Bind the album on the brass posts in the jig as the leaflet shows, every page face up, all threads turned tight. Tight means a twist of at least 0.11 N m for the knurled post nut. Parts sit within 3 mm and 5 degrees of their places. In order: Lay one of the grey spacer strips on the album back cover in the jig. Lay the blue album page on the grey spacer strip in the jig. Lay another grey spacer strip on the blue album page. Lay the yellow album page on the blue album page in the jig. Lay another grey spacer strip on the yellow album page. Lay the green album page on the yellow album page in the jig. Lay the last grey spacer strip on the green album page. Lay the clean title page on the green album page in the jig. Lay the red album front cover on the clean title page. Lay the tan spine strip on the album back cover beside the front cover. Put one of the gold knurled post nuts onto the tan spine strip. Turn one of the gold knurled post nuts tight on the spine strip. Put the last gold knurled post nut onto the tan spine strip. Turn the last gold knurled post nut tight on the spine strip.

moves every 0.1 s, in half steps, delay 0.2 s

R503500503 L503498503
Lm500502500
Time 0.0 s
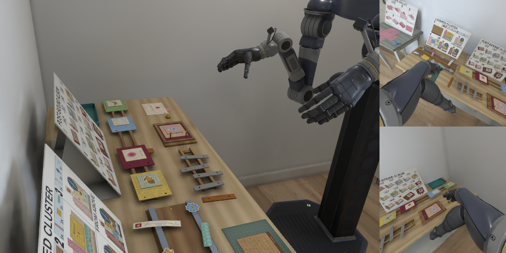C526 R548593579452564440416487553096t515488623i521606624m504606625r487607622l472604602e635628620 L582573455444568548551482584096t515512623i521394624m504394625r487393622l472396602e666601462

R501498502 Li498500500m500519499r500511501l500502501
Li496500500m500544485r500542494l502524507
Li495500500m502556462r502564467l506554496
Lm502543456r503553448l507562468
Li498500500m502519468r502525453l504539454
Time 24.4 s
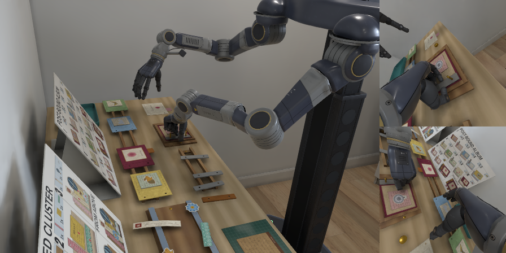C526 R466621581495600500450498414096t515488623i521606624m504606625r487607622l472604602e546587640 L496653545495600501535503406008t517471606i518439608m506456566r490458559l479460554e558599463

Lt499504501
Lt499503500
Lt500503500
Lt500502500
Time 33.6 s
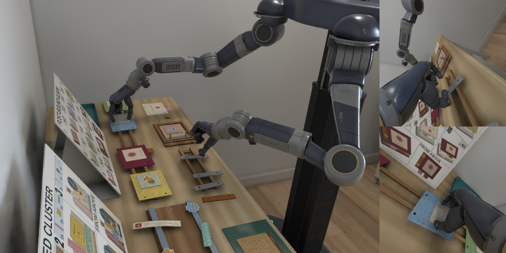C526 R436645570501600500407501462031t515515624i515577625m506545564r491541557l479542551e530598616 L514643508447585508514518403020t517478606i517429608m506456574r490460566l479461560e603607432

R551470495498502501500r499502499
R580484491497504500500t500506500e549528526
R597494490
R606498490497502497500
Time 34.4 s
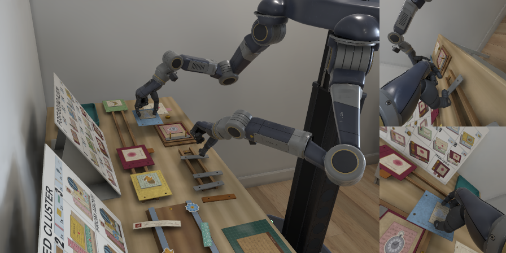C526 R469638567500600496406499466032t515514625i515576625m506545563r490543555l478542550e553611622 L514643508448585508514518403020t517478606i517429608m506456574r490460566l479461560e603607432

R577502491e562528483
R559506494e551522485
R547506493500500497500e541516486
R533504495e526510490
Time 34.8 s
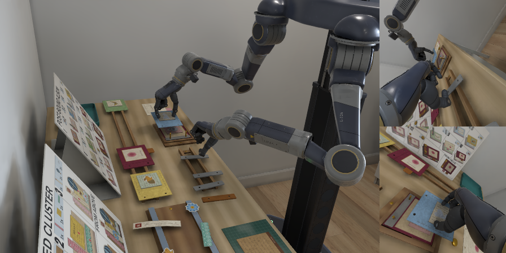C526 R485638565501600495406499467032t515514625i515576625m506545563r490543555l478542550e568617619 L514643508447585508514518403020t517478606i517429608m506456574r490460566l479461560e603607432

Re510504496
R506500500
hold
hold
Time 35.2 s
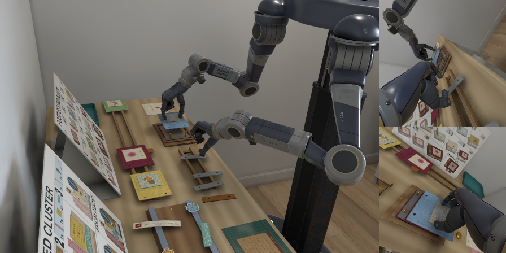C526 R490639565502600495406500467032t515514625i515576625m506545563r490543555l478542550e572619618 L514643508447585508514518403020t517478606i517429608m506456574r490460566l479461560e603607432

hold
R505498482494500500500
R508498467492500499500
R509504471494498500500
R507510483
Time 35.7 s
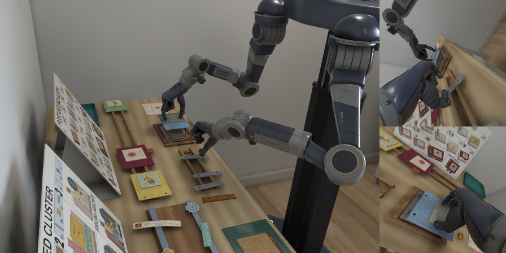C526 R490639561502600492406499467032t515514625i515576625m506545563r490543555l478542550e572620616 L514643508447585508514518403020t517478606i517429608m506456574r490460566l479461560e603607432

R503508492498500501500
hold
hold
hold
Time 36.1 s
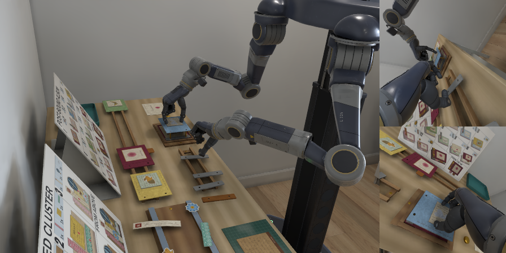C526 R491640558502600490406499467032t515514625i515576625m506545563r490543555l478542550e573621614 L514643508447585508514518403020t517478606i517429608m506456574r490460566l479461560e603607432

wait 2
R503500503
R503502503
R501504502
R502504499
R502504499
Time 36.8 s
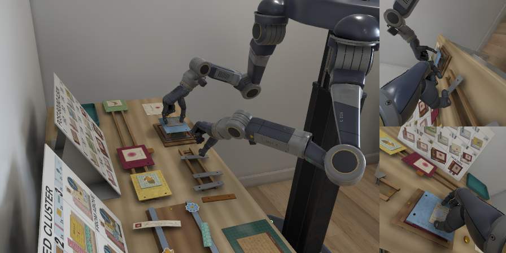C526 R491641559502600490406499467032t515514625i515576625m506545563r490543555l478542550e573621614 L514643508447585508514518403020t517478606i517429608m506456574r490460566l479461560e603607432

R502504499
R501504502
R501504502
R503504500
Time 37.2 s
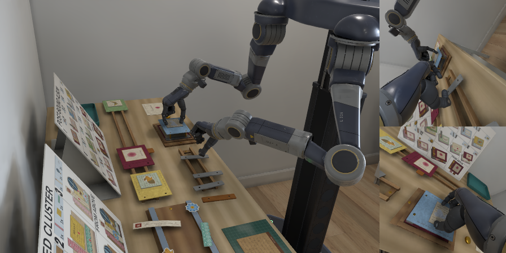C526 R491642559502600490406499467032t515514625i515576625m506545563r490543555l478542550e574621614 L514643508447585508514518403020t517478606i517429608m506456574r490460566l479461560e603607432

R503504500
hold
hold
hold
